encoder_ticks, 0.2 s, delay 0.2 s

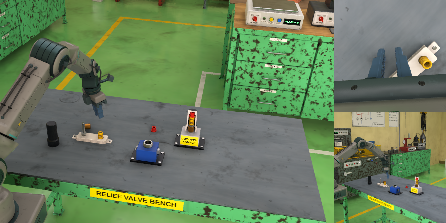R joints 25 49 18 79 -27 48 -130, 679 -183 79, 12 -14 -98, -73 -68 0, 17. Torso joints 549. Camera -742 -532 955, 86 4 -51, 7 -100 5
2336,2606,2253,2944,1744,2590,568,17,549

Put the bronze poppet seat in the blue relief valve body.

2358,2706,2304,2772,1848,2797,540,32,549
